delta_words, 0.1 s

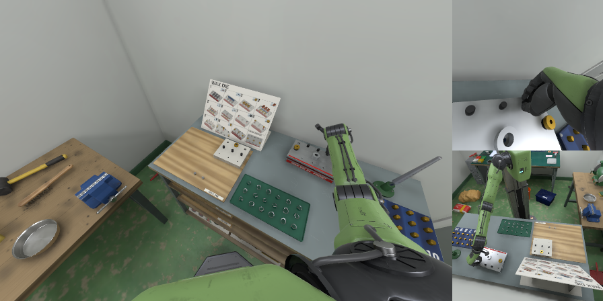R 534 604 487, 3 100 3, 95 -4 32, 5, tips 15 36 124, 23 55 125, 7 56 125, -10 43 56. Base. Camera 675, 0 77 64, 100 0 0

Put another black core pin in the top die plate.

R right 1 down 2 tipaway 0 close 5t501510497i499495498m500495497r500500500
